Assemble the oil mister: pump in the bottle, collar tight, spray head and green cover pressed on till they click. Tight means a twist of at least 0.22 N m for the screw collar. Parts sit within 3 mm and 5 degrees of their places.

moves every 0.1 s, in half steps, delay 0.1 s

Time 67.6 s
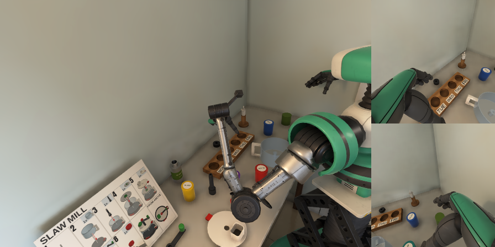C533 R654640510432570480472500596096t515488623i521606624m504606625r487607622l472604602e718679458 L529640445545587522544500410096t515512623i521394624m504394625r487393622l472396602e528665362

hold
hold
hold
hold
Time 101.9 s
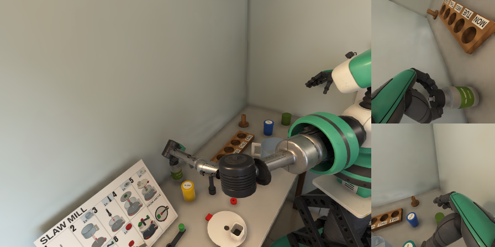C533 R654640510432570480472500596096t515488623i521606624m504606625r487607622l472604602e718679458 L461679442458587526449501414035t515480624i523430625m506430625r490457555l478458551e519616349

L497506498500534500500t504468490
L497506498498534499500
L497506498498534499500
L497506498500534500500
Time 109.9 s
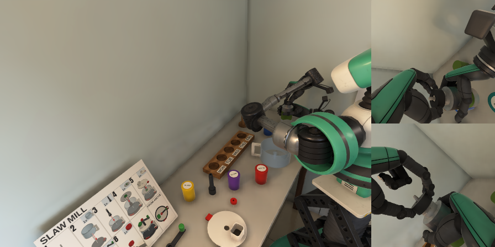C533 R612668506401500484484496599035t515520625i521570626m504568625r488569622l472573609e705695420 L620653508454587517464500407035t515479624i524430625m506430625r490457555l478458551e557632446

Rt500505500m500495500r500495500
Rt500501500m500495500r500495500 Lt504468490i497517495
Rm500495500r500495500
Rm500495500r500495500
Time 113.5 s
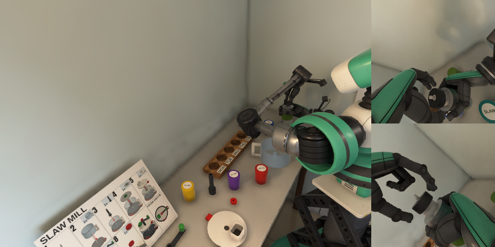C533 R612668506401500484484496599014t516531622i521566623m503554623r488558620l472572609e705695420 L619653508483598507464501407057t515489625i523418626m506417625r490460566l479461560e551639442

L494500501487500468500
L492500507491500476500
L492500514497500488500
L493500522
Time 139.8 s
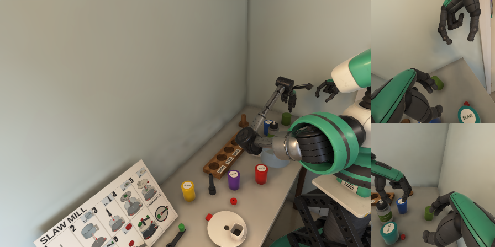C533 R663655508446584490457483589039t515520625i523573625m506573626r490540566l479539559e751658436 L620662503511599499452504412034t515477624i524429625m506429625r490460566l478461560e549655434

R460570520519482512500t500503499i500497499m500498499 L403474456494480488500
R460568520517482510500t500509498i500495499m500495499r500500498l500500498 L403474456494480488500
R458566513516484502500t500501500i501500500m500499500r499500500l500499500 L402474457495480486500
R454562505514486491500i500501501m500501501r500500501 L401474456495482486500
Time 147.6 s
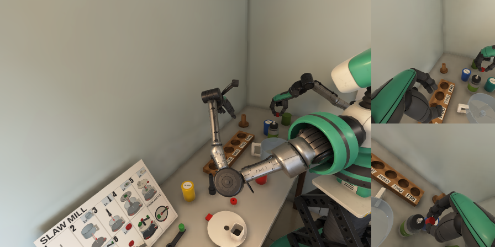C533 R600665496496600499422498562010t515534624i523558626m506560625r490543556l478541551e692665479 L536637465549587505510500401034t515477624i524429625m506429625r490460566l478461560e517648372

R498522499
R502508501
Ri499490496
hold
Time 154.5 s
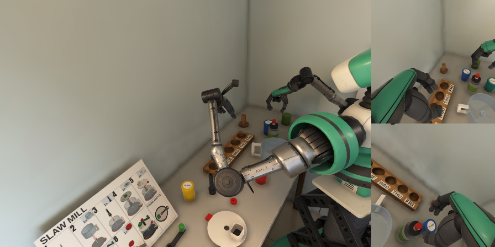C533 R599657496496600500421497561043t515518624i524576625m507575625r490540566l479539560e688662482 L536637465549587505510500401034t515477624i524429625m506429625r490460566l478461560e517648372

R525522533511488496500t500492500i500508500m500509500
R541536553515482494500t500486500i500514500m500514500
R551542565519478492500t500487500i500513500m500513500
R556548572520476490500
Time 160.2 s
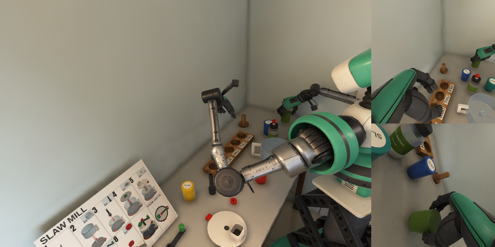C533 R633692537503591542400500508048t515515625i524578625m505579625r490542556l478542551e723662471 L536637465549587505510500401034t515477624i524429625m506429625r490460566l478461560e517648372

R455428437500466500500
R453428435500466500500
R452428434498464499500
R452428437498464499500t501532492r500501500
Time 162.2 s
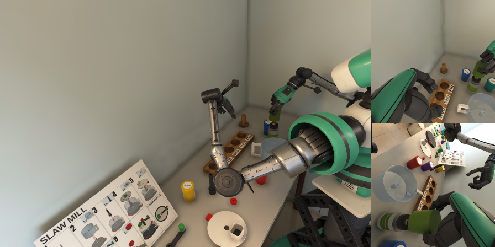C533 R599659495472591531426500433048t514515624i524578625m505579625r490543556l478542551e699656484 L536637465549587505510500401034t515477624i524429625m506429625r490460566l478461560e517648372

R503536502
R500528500
R498518499
R497514500
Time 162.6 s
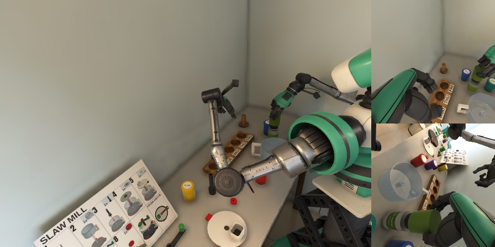C533 R600666496472591531426500433048t514515624i524578625m505579625r490543556l478542551e701659482 L536637465549587505510500401034t515477624i524429625m506429625r490460566l478461560e517648372

R497514500
R500514500
R503514500
hold
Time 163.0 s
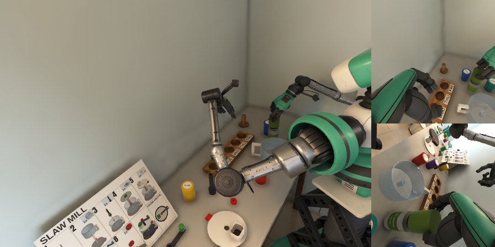C533 R600670496472591531426500433048t514515624i524578625m505579625r490543556l478542551e701660481 L536637465549587505510500401034t515477624i524429625m506429625r490460566l478461560e517648372

hold
hold
R500504500t504537489i498481496m501481495
R500510500t504539488i498480496m501480494
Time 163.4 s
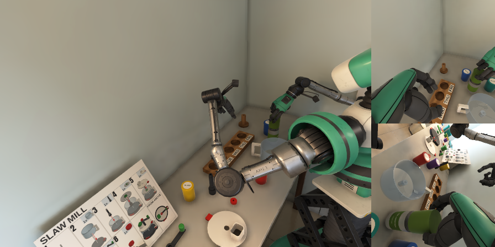C533 R600671496472591531426500433048t514515624i524578625m505579625r490543556l478542551e702661481 L536637465549587505510500401034t515477624i524429625m506429625r490460566l478461560e517648372

R500512500
R500510500499500502500
R500510500
R500512500
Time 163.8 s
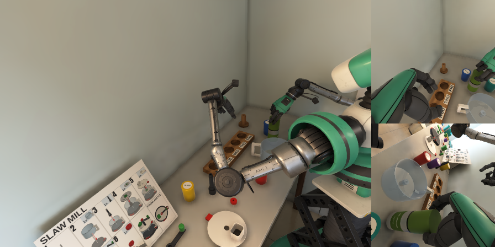C533 R600674496471591530426499433048t514516624i524578625m507579625r490543556l478542551e703662480 L536637465549587505510500401034t515477624i524429625m506429625r490460566l478461560e517648372

R500512500t505539488
R500512500
R500516500
R500520500
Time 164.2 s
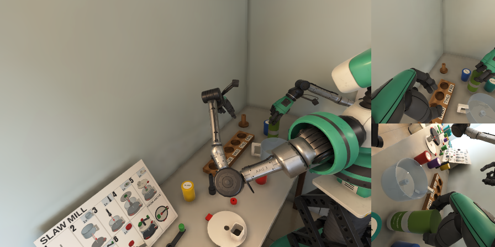C533 R600675496471591530426499433048t513515624i524577625m507579625r490543556l478542551e703662480 L536637465549587505510500401034t515477624i524429625m506429625r490460566l478461560e517648372

R500526500
R502528501498500496500
R500530503
R500534503
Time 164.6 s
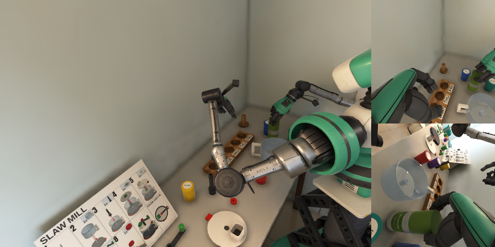C533 R600675495470590531426498433048t511515624i523577625m506579625r490543556l478542551e703663479 L537637465549587506510500401034t515477624i524429625m506429625r490460566l478461560e517648372

hold
hold
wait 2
R500524503
R500516503
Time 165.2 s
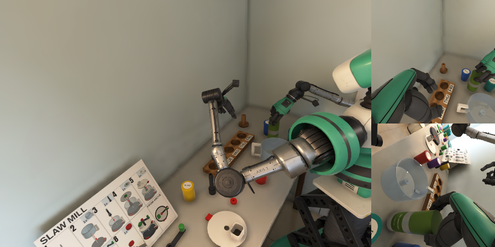C533 R600675495470590531426498433048t510515624i523576625m506578625r490543556l478542551e704663479 L537637465549587506510500401034t515477624i524429625m506429625r490460566l478461560e517648372

R499510504
R500506503
hold
hold
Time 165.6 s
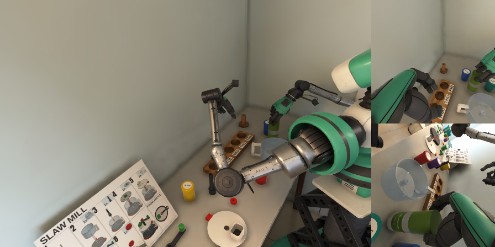C533 R600675495471591530426499433048t512515624i524576625m507578625r490543556l478542551e703663480 L536637465549587505510500401034t515477624i524429625m506429625r490460566l478461560e517648372

R500500500500500500500
hold
Rt505540488m499480494
hold
hold
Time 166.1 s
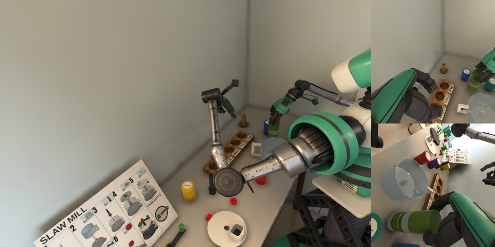C533 R600675496471591530426499433048t512515624i524577625m506578625r490543556l478542551e703662480 L536637465549587505510500401034t515477624i524429625m506429625r490460566l478461560e517648373

R500498500
hold
R500500500
hold
Rt503530493i498486497m500485496
Rt501511499i499495499m500495499
Rt500499500i500501500m500501500
Rt500499500i500501500m500501500
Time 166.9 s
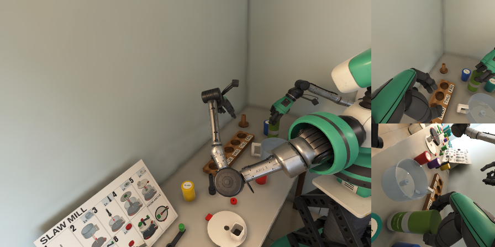C533 R600675495471591530426499433049t512514624i524577625m506579625r490543556l478542551e703662480 L536637465549587505510500401034t515477624i524429625m506429625r490460566l478461560e517648372

Rt500499500i500502500m500502500
Rt500499500i500502500m500502500
Rt501494500i500506500m500505500r500499501l500499501
Rt502489499i500510500m500510500r500500503
Rt502487500i500515500m500515500r500499505l501498505
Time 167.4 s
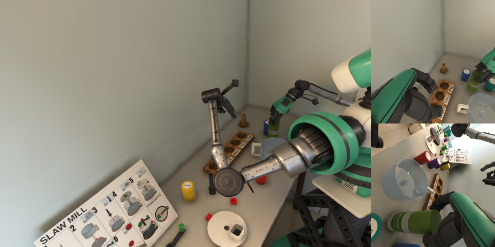C533 R600675496471591530426499433056t512511624i524581625m506582625r490543556l478541551e703662480 L536637465549587505510500401034t515477624i524429625m506429625r490460566l478461560e517648372

Rr500497505l501499504
Rt501495500m500505500r500498506l501498504
Rt501499500r500500503l500500504
Rr500501503l500500504
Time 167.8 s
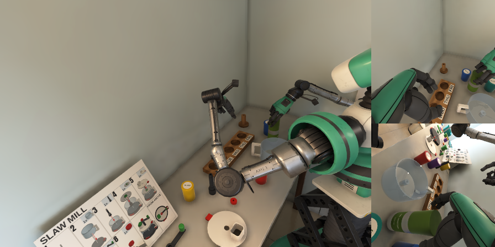C533 R600675496471591530426499433083t514498624i524595625m506596625r490540562l479539556e703662480 L536637465549587505510500401034t515477624i524429625m506429625r490460566l478461560e517648372

Rr500500502
hold
hold
R500496500
R500482500r500500501
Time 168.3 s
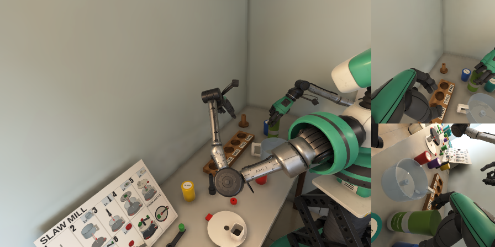C533 R600675496471591530426499433083t515498624i524595625m506595625r490540565l478539559e703662480 L536637465549587505510500401034t515477624i524429625m506429625r490460566l478461560e517648372

R502466501
R502446501
R501428498
R505418494
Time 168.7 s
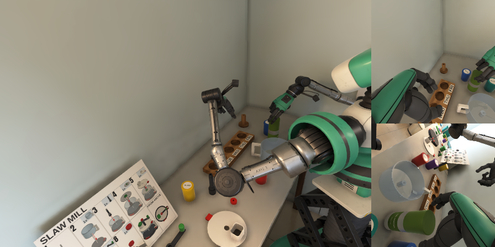C533 R600668496471591530426499433083t515498624i524595625m506595625r490540566l478539560e701660482 L536637465549587505510500401034t515477624i524429625m506429625r490460566l478461560e517648372

R511416488
R520418480
R526424475
R524442478
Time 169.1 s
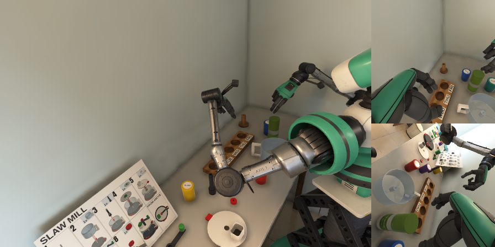C533 R602650493471591530426499433083t515498624i524595625m506595625r490540566l478539560e699653486 L536637465549587505510500401034t515477624i524429625m506429625r490460566l478461560e517648372

R516462482
R509482492500500497500
hold
hold
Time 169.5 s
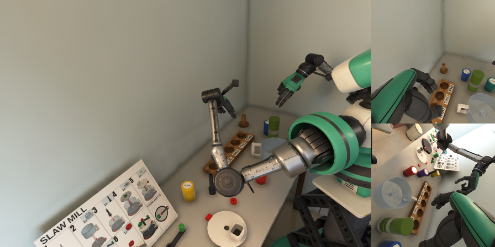C533 R606641489471591530426499433083t515498624i524595625m506595625r490540566l478539560e699649487 L536637465549587505510500401034t515477624i524429625m506429625r490460566l478461560e517648372

hold
hold
hold
R500498500
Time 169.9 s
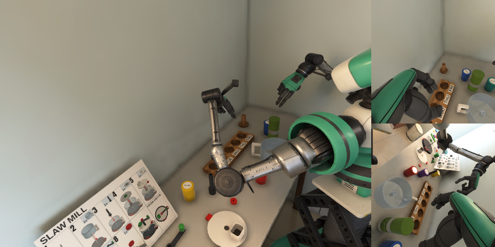C533 R606641490472591530426499433083t515498624i524595625m506595625r490540566l478539560e698649487 L536637465549587505510500401034t515477624i524429625m506429625r490460566l478461560e517648372

hold
hold
hold
hold
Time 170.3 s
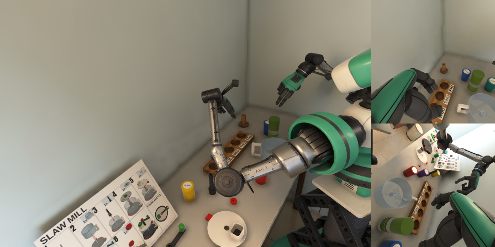C533 R606641490472591530426499433083t515498624i524595625m506595625r490540566l478539560e698648487 L536637465549587505510500401034t515477624i524429625m506429625r490460566l478461560e517648372

done
